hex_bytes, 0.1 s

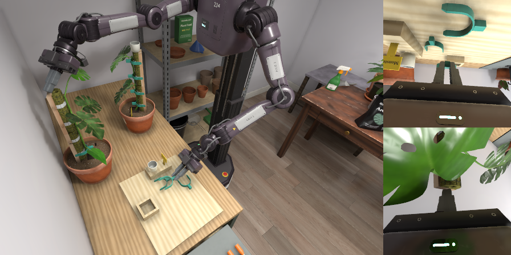R -437 402 581, -25 61 -75, 95 2 -31, 0. L -9 799 533, -63 64 -43, 57 1 -82, 11. Base. Camera 1665, 5 68 73, 100 -8 0

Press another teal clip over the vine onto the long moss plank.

8007FC804800800800FF37247347F48247FF81DFFF800800800
